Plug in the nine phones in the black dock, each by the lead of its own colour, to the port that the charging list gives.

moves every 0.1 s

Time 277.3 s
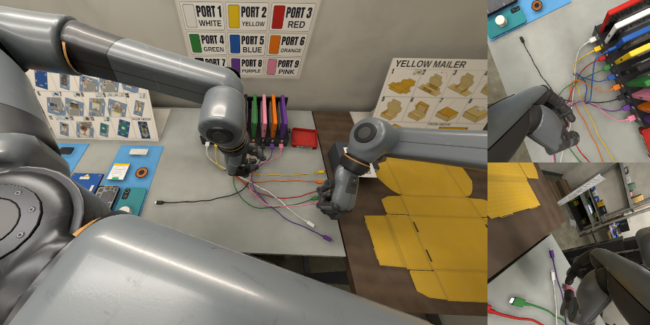C557 R554624295457590509498509400001t517534607i525556609m506545563r486543557e618531261 L510604318574564520564424507016t517469624i525437625m506437624r487460566e411527318 E518558

R488488512508479507500t501503499i500496498
R487489513508479507500e491494512
R486490513508479507500r500500501e491495512 Le500497499
R485490513508479507500
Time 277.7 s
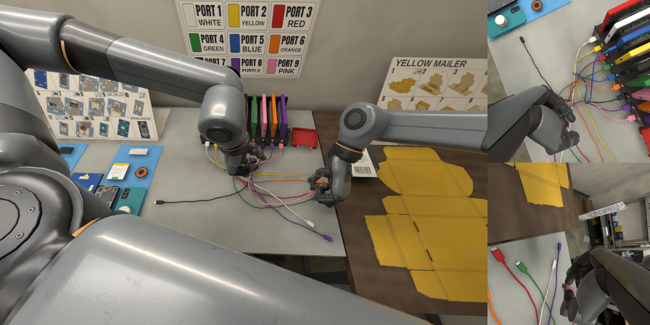C557 R547618301444583503531525408001t517534607i525556609m506545563r486543556e614529266 L510604318574564520564424507016t517469624i525437625m506437624r487460566e411526317 E518558

R486491513508479507500t500503499m500500501
R486492514508480507500
R485492514509480507500
R484493515509479507500
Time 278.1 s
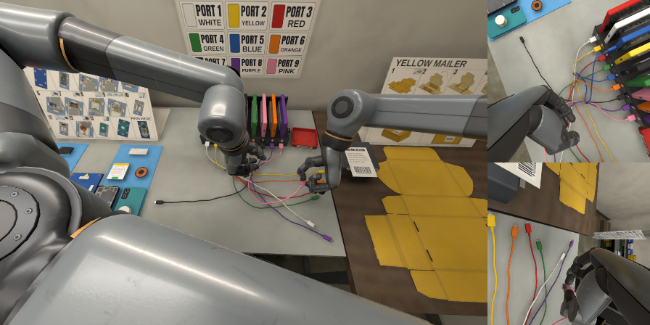C557 R542615306436577495552538423001t517533607i525556609m506545564r486543557e610530271 L510604318574564520564424507016t517469624i525437625m506437624r487460566e411526317 E518558

R484494515508479507500
R484496515508479507500
R484496515509479507500
R483497515509480507500e488499512
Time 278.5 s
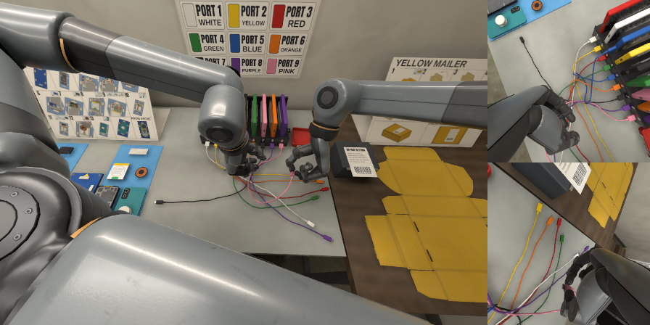C557 R535612312432571483568552448001t517533607i525556609m506545564r486543557e606531276 L510604318574564520564424507016t517469624i525437625m506437624r487460566e411526317 E518558

R483498515508480507500 L501500500
R483499515508481506500 L502500501501501501500
R483500515507484505500 L502501502502502502500
R484501514505489504500 L503501502502502502500
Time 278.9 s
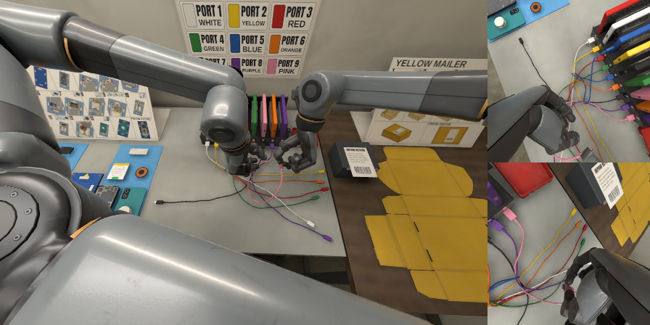C557 R526611319432567470573565479001t517533607i525556609m506545564r486543557e600532282 L510604319573565520565425505016t517469624i525437625m506437624r487460566e412526318 E518558

R484502513503494502500 L503501502501502502500
R486501511501498501500 L503501502501502502500
R489501508 L502501501502501502500
R493502505 L501500501
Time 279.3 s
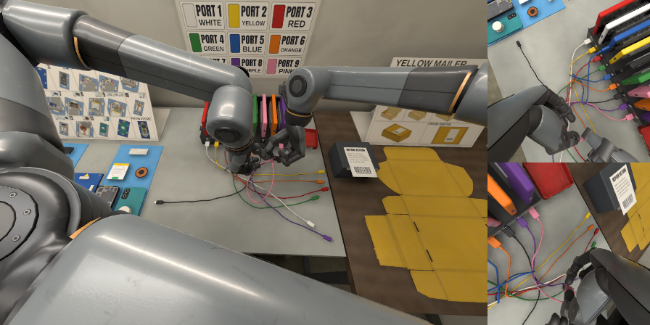C557 R520612324432566467573567485001t517533607i525556609m506545564r486543557e595534286 L511605320572567520568426502016t517469624i525437625m506437624r487460566e415526320 E518558

R496501503 L501500500501501501500
R498500502
hold
hold
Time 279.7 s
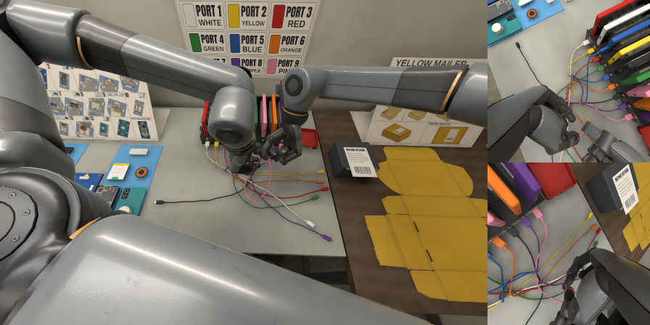C557 R519612325432566467573567484001t517533607i525556609m506545564r486543557e594535287 L512605320571567520568427500016t517469624i525437625m506437624r487460566e416526320 E518558

hold
L502501501499499500500
L505504502499497500500
L508508504499497500500
L511510506499497500500
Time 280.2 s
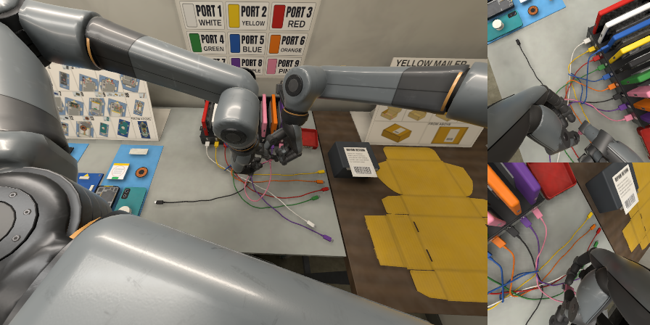C557 R519612325432566467573567484001t517533607i525556609m506545564r486543557e594535287 L514607321571567521568427503016t517469624i525437625m506437624r487460566e418527322 E518558

L512510507499498500500
L510508507
L507505505
L504503503
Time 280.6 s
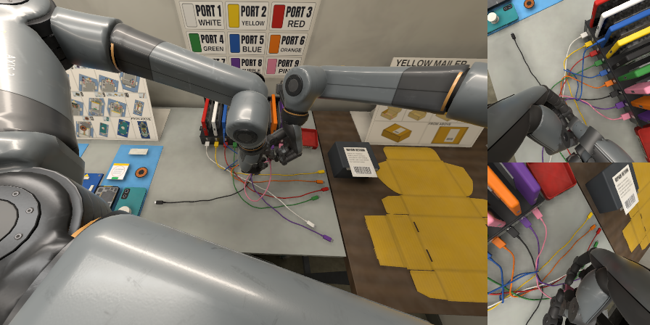C557 R519612325432566467573567484001t517533607i525556609m506545564r486543557e594535287 L517610323570568522568427505016t517469624i525437625m506437624r487460566e423529325 E518558

R500500499 Lt499500500
hold
L500500500i500503500m500502500
Li500505500m500505500
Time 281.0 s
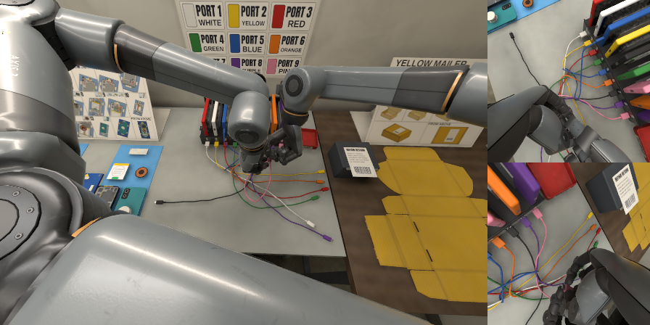C557 R519612325432566467573567484001t517533607i525556609m506545564r486543557e594535287 L518611324570568522568427505015t516469624i525438625m506438624r487460566e424530326 E518558

Lt501500500i500505500
Li499505500m500505500
Li499505500m500505500
Lm500505500
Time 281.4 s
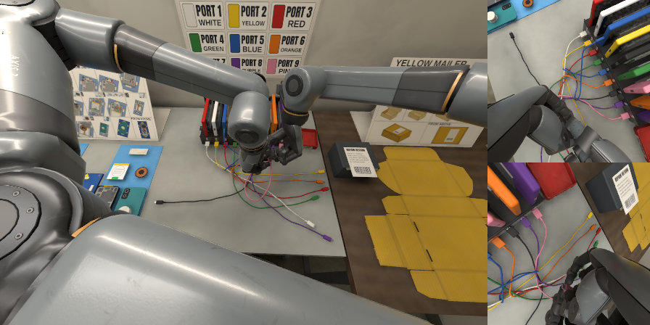C557 R519612325432566467573567484001t517533607i525556609m506545564r486543557e594535287 L518611324570568522568427505009t517470624i524443625m506444625r487460566e424530326 E518558

Li500500499m500505500
Lt501494499i500503499m500501499
Lt501489497i500506498m500502498r500500498
Lt501484495i499509497m500504497r500500497
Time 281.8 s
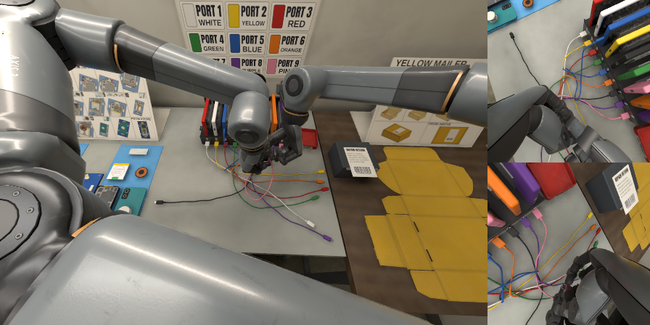C557 R519612325432566467573567484001t517533608i525556609m506545564r486543557e594535287 L518611324570568522568427505004t517466623i524445625m506447624r487459565e424530326 E518558

Li499509497m500505497r500500497
Lt501492498i499508497m500504498r500500497
Lt502492498i499507498r500500497
Lr500500497
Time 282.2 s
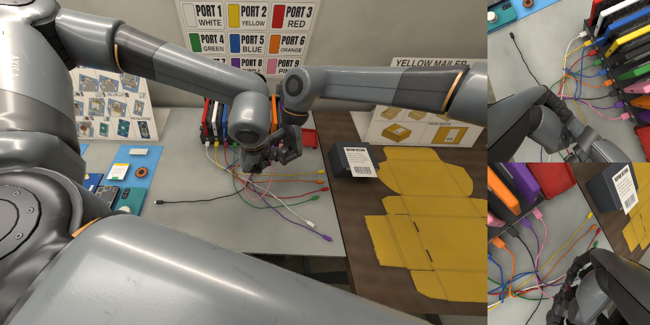C557 R519612325432566467573567484001t517533608i525556608m506545564r486543557e594535287 L518611324570568522568427505003t516465623i524445625m506447624r487459561e424530326 E518558

Lr500500497
hold
Lt501491498r500499497
Rt501503499i500497498
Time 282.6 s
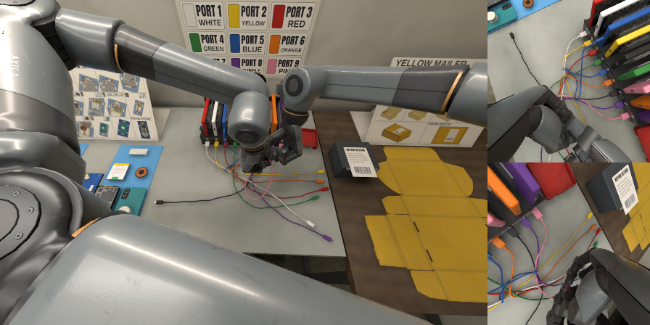C557 R519612325432566467573567484001t517533608i525556608m506545564r486543557e594535287 L518611324570568522568427505003t517465623i524445625m506447624r487459559e424530326 E518558

Rt500501500i500499500
Rt500499500i500501500 Lt501490497i499508497r500499499
Rt500499500
Rt500498500i500502500
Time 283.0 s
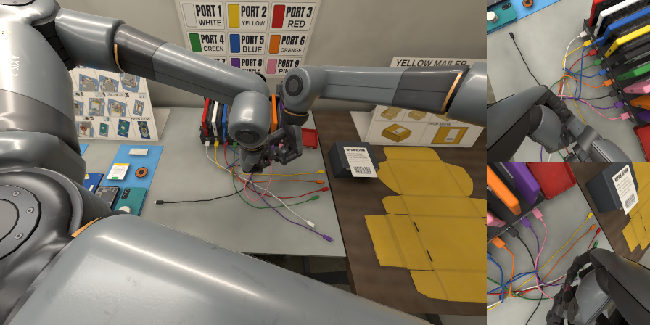C557 R519612325432566467573567484003t518531608i525557609m506545564r486543557e594535287 L518611324570568522568427505002t516465623i524446625m506447624r486458557e424530326 E518558

Rt499497500i500503500
Rt499495500i500504500
hold
hold
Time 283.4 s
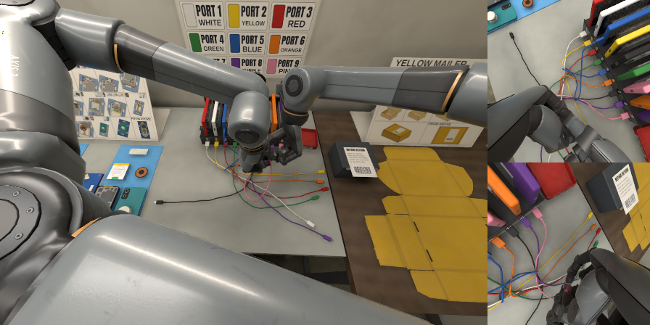C557 R519612325432566467573567484010t517526608i525561609m506545564r486543557e594535287 L518611324570568522568427505002t516465623i524446625m506447624r486458557e424530326 E518558

Ri500501500
Rt500501500i500502500m500500501r500500501
Rt500502499m500499505r500499504
Rm500499507r500498506
hold
Rt500501500r500499503
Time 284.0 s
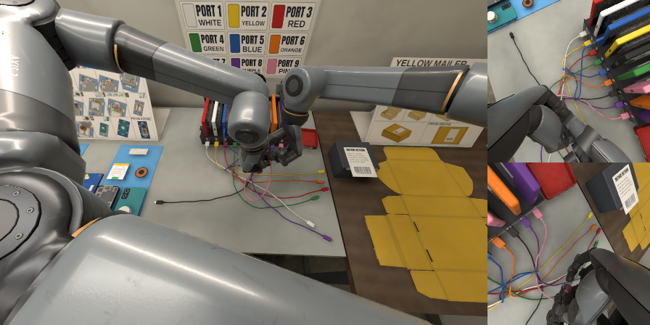C557 R519612325432566467573567484009t517528608i525563609m506544571r487541563e594535287 L518611324570568522568427505002t516465623i524446625m506447624r486458557e424530326 E518558

hold
hold
R502498501t501501500 Lt503485495i499510497m500507497
R504496503 Lt503480492i499512495m500510495
R509493505t500502500 Lt503479492i499512495
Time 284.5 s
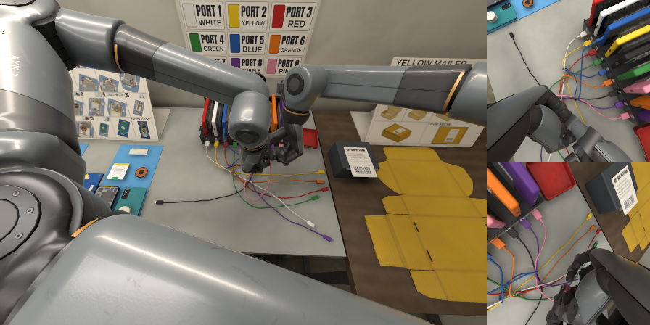C557 R520612326432566467573567484009t518528608i525563609m506544571r487541564e594534287 L518611324570568522568427505001t516464623i524447625m506448624r486458557e424530326 E518558

R514492506 Li499512495m500510495
R519491505t500501500
R522492502499502499500m500500502r500500501
R522494498497508498500t500499500m500500503r500500502 Lt504479492i499513495
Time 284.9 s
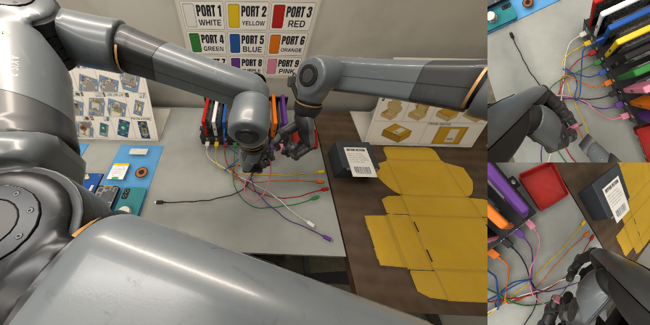C557 R528608328432566468573567483007t518530608i525563609m506544572r487541564e598533284 L518611324570568522568427505000t516464623i524447625m506448624r486458557e424530326 E518558

R522496494494513497500r500500502
R522497490492518496500r500500502
R521499487492521495500e514494486 L500500500500499501500
R519500484491522495500e514494485 L501500502500499505500
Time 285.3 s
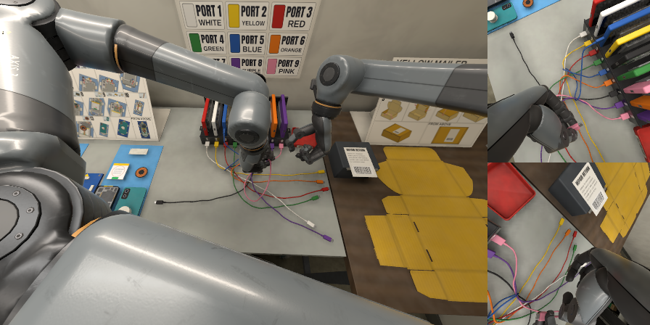C557 R536607325429567477570561462008t517529608i525563609m506544574r487540566e604531278 L518611324570568522568427505000t516464623i524447625m506448624r486458557e424530326 E518558

R516501481491521495500e513494485 L501500505499500509500
R514503480491521495500e513497485 L502502511499500515500
R513504479491521495500 L503503516499500521500
R512505479491522495500 L504505519498500524500t504477491i499514494m500511495
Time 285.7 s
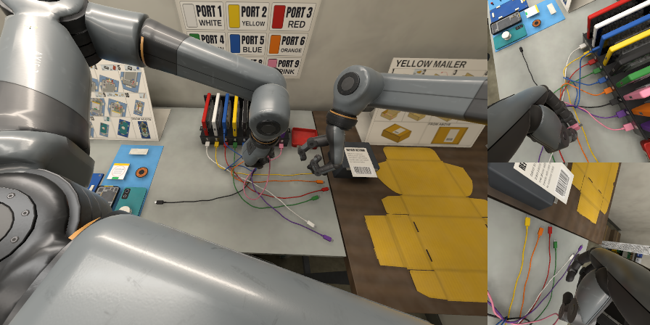C557 R543608316430571493555547431008t517529608i525563609m506544574r487541567e610530271 L518612328554582521583444506000t516464623i524447625m506448624r486458557e435529329 E518558

R511505478491522495500 L504506520498500524500
R509505478491521495500 L503507520499500524500t503478492m500510495r500499500
R508506478491521495500 L503508520499500524500t504477491m500511494
R508507478490521495500 L504509520499500524500t504474489i499516493m500513493
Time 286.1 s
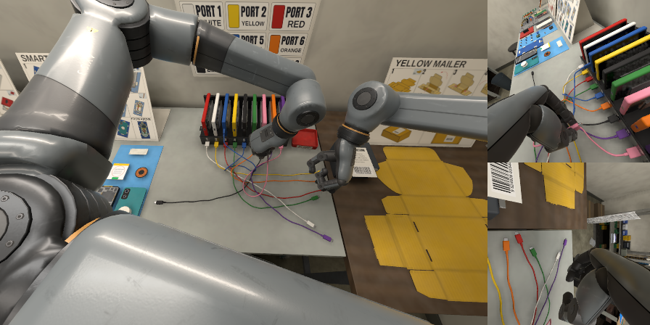C557 R548611307436577506532533411008t517529608i525563609m506544574r487541567e616529263 L519616337521596518597477508000t516464623i524447625m506448624r486457557e455531332 E518558

R508507478491521495500 L504509520499499522500t505471487i499518492m500514492
R508508479491522495500 L503508519500499516500t505469486i498519492m500515492
R507508479491522495500e508497482 L501508518500500510500
R506508479491521495500 L500507516t504472488i499518492m500512493
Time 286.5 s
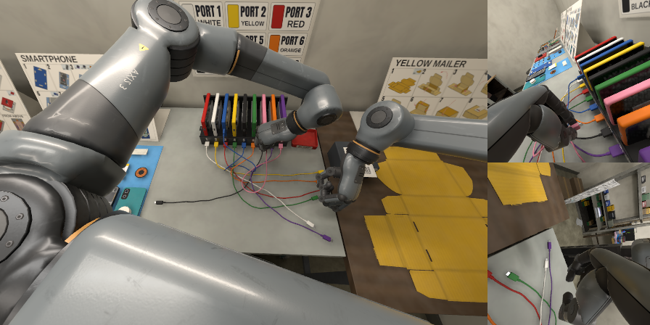C557 R551615298446583514502518402008t517529608i525563609m506544574r487541567e619529255 L519620345496599516600503509000t516463623i524446626m506451624r486457557e470536330 E518558

R506508480491521495500 L499506513501500501500t504475490i499517493m500511494
R506510480491522495500 L500504509t504478492i499516494m500510495
R507511480491522495500 L501503505
R507511480491521495500 L500501502t503477491
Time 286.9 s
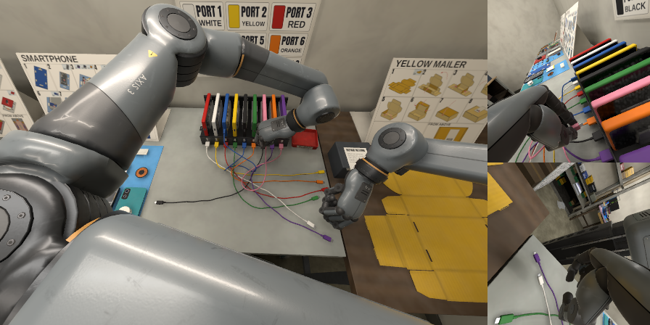C557 R555619289458589519471506405008t517529608i525563609m506544574r487541567e623530247 L519622349494598517600504509000t516463623i524446626m506451624r486457557e472538330 E518558

R506512481491521495500
R505513483491521495500
R505514484491521495500 L500500500
R506516485492520495500
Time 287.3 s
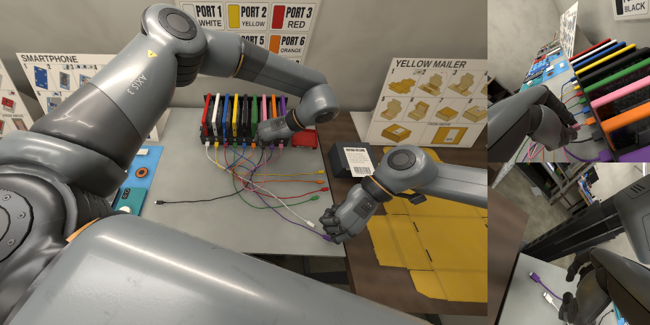C557 R558625282472594517442498419008t517529608i525563609m506544574r487541567e625531239 L519622350495598517600504509000t516463623i524447626m506451624r486457557e472538330 E518558

R505518486493518495500
R504519489495513497500
R503519491497507499500
R502517495
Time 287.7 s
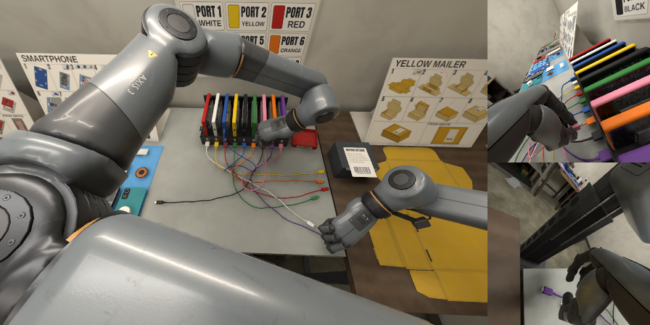C557 R560634277480597515427495432008t517529608i525563609m506544574r487541567e626533237 L519622350495598517600504509000t516463623i524447626m506451624r486457557e472538330 E518558

R501514497
R501510498
R500506499
hold
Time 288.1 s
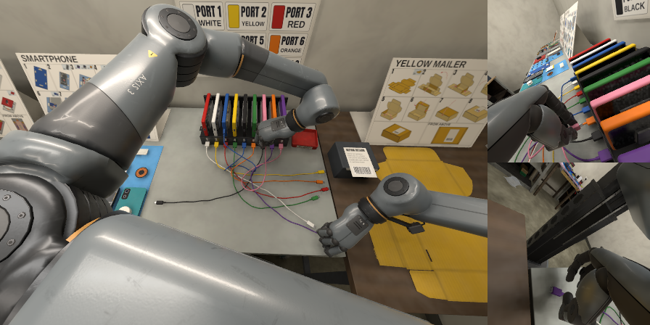C557 R560638276479597514427495432008t517529608i525563609m506544574r487541567e626535238 L519622350495598517600504509000t516463623i524447626m506451624r486457557e472538330 E518558

hold
R500500500
hold
L500500501
R500500500 L500499505499500502500
L500499510498500505500
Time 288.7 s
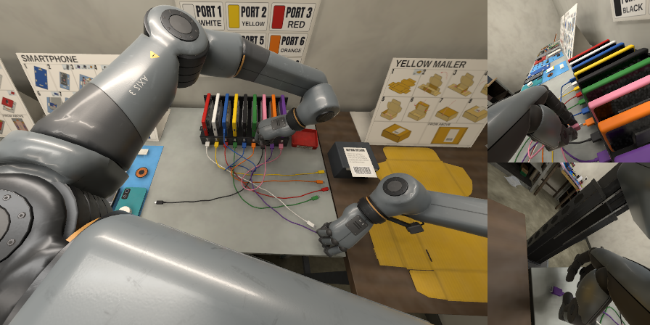C557 R560638276480597515427495432008t517529608i525563609m506544574r487541567e626536238 L519622351492598516599506509000t516463623i524447626m506451624r486457557e472538330 E518558

L500499511498500505500e513500496
L500499510499500505500e512497495
L500499508e509499497
L500499506e506498498
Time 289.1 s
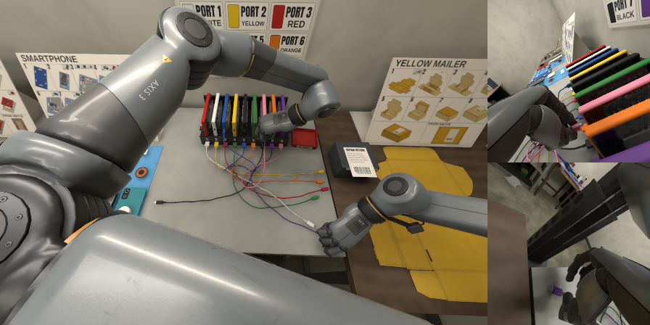C557 R560638276480597515427495432008t517529608i525563609m506544574r487541567e626535238 L519621355487598515599512509000t516463623i524447626m506451624r486457557e477538328 E518558

L500500505e503499499
L500500504e502501500
L500500503e502501500
L500500503e501501500
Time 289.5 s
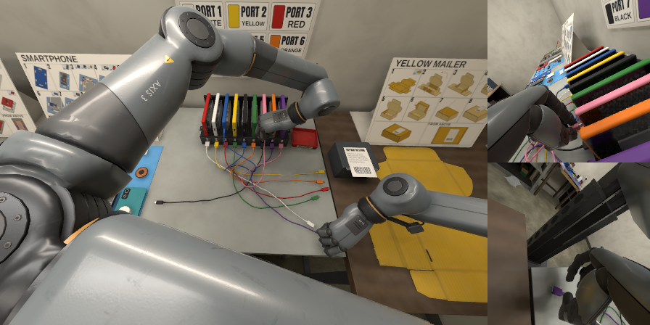C557 R560638276480597515427495432008t517529608i525563609m506544574r487541567e626535238 L519621357487598515599512508000t516463623i524447626m506451624r486457557e478538328 E518558

L500499504e502501500
L500500505t504473489i499518493m500512493e502499499
L500500506t505470487i498520492m500513492e501501500
L500499508t506468485i498521491m500515491e501501500
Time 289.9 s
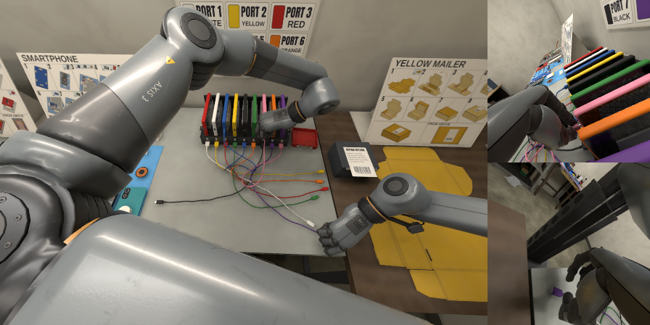C557 R560638276480597515427495432008t517529608i525563609m506544574r487541567e626536239 L519621358487598514599512508000t515463623i524447625m506451624r486457557e478538328 E518558

L500500509t506467485
L500500510
L500500511
L500500511
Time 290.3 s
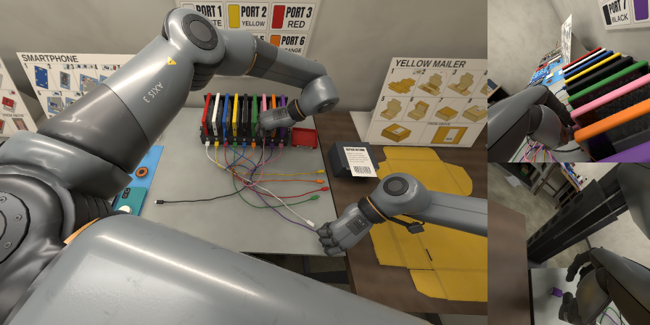C557 R560638276480597515427495432008t517529608i525563609m506544574r487541567e626535239 L519621359487598514599512508000t515463624i524448625m506451624r486457557e479538328 E518558

hold
hold
L500500505500500500500t506470487i499517493m500513492r500501501
L500500501t504483493i499508496m500503496r500502504
L500500501500500500500t502499499i500495500m500491500r500500506
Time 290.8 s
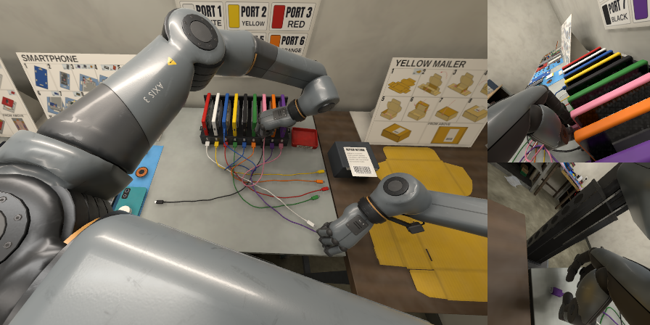C557 R560638276480597515427495432008t517529608i525563609m506544574r487541567e626535239 L519621359486598513599513508000t515463623i524446626m506450624r487458558e479538328 E518558

Lt501505500i501492500m500488501r500502508
Lt501507501i501493499m500489501r500502506
Lt501507501i501494498m500492500
Lt501503500i500498499m500498500
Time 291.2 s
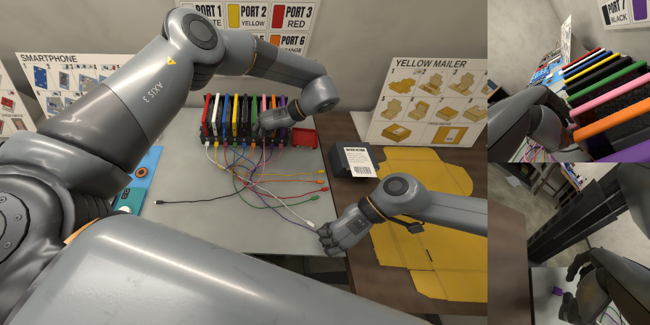C557 R560638276480597515427495432008t517529608i525563609m506544574r487541567e626535238 L519621359486598513599513508012t516467624i525439625m506438625r487460566e479538328 E518558

Lt501500500m500501500r500500501
L500499499t500501500i500500501m500501500
R502503499500501499500 L500496498t499500500
R503506499 L499492497
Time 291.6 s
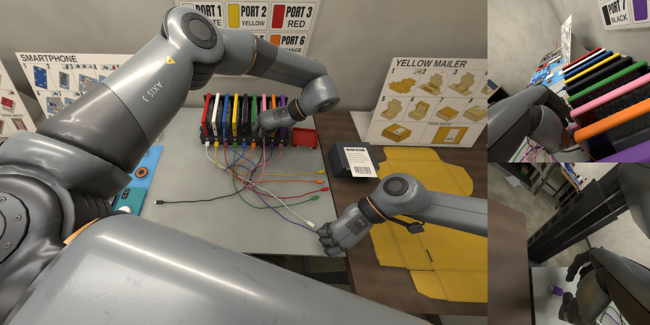C557 R560639276480597515426495432008t517529608i525563609m506544574r487541567e626535238 L519620359486598513599512508016t517469624i525437625m506437625r487460567e478538327 E518558

R504511499500501499500 L499485492
R504513499500501500500 L499480487e494480499
R503511499 L497479481500500496500e488471499
R501507499t500503500i500498501 L495481477500500491500
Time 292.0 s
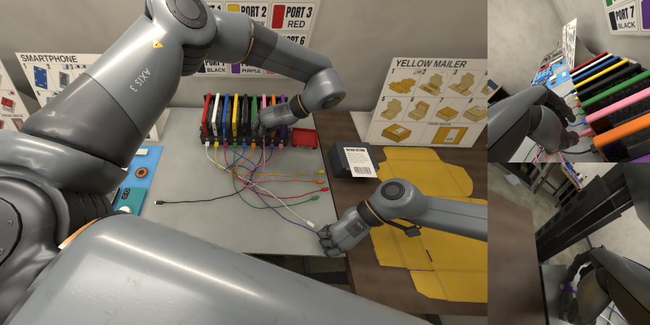C557 R562644275481597515426495433008t517529608i525563609m506544574r487541567e626538239 L518613353489598514599510508016t516469624i525437625m506437625r487460567e475530327 E518558

Rt500505500i500495501 L492483473501500485500
R499502500 L491486472501499480500
Rt500503500i500495500 L490490471501499477500
Rt500502500i500495500 L490492470501500477500
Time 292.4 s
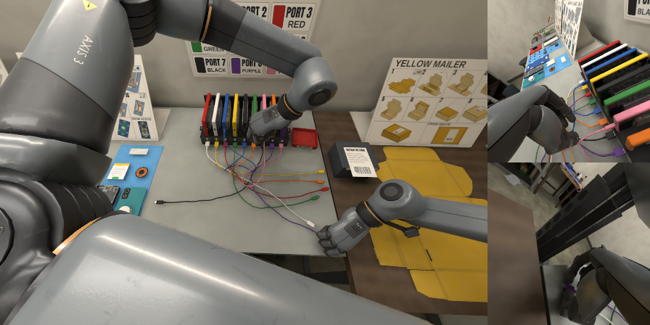C557 R562644275481597514426495433002t517533608i525559609m506544574r487541567e626538240 L516607343512598516599487508016t516469624i525437625m506437625r487460567e456520329 E518558

Rt500499499i500499499 L490495469501500477500
Rt501503497i500496497m500500498r500500498 L490497469500499477500
Rt501508496i499492496m500500497r500500497 L490499470500499477500
Ri499492496m500500497 L490499471501500477500
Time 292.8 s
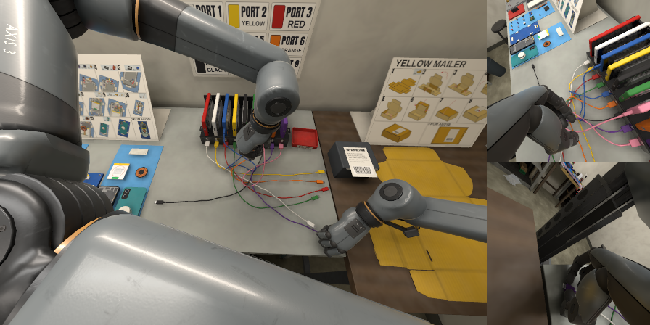C557 R562644275481597514426495433001t517534606i525557607m506544573r487541565e626538240 L513605328549585519586449508016t516469624i525437625m506437625r487460567e433518325 E518558

Rt501509497i499491496m500500497r500500497 L491501475501500478500
Rm500500497r500500497 L493501480501500479500
Rt501510496m500500497 L495502487501500484500
R501501501i499490496m500500497r500500497 L497501492500500490500
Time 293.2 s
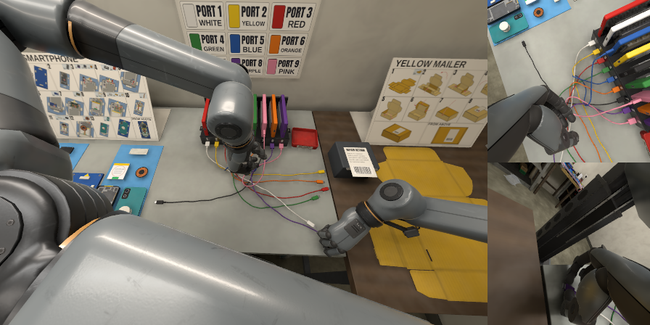C557 R562644275481597514426495433000t517534607i525557608m506544569r487541562e626538240 L510604320570568520568427507016t516469624i525437625m506437625r487460567e416520318 E518558

Rm500500497
hold
Rt502510496i499490495m500500497r500501498 L500501500500500500500
hold
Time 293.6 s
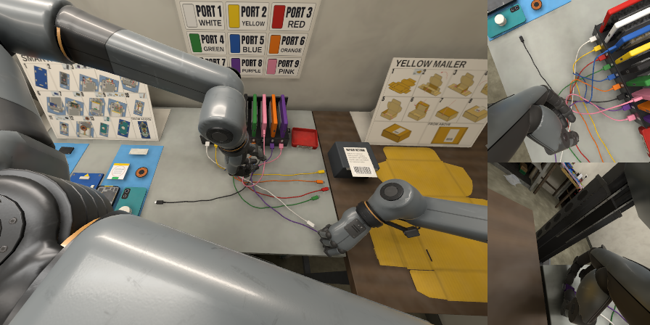C557 R562644275480597514426495433000t517534607i525557609m506544565r487541559e626538240 L510604318574564520564423507016t516469624i525437625m506437625r487460567e413521317 E518558

L500500500
Rm500501499r500501498
R501499501
R500495501
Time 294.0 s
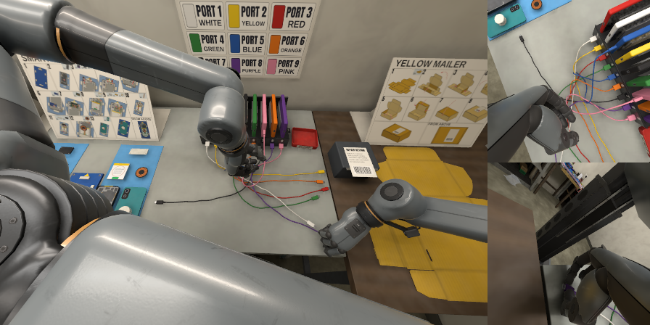C557 R562644275481597515426495433000t517534607i525557609m506545564r486542556e626538239 L510604318574564520564423507016t516469624i525437625m506437625r487460567e413521317 E518558

R499488502t502507497i500492496r500501500
R498482502501499500500t502504498i500495497
R497480503502495501500t501503499i500496498
R495479506504490502500
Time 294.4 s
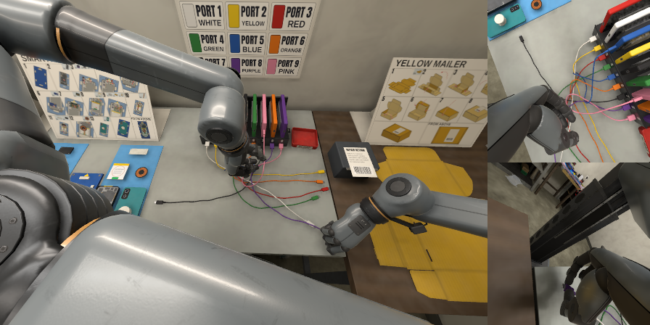C557 R561637276480597516428496431001t517534607i525556609m506545563r486543556e626535237 L510604318574564520564423507016t516469624i525437625m506437625r487460567e413521317 E518558

R494480508506484504500
R493481510508480505500
R492482511509478506500t501504498i500496497
R491484512509478505500t501505497i500495496
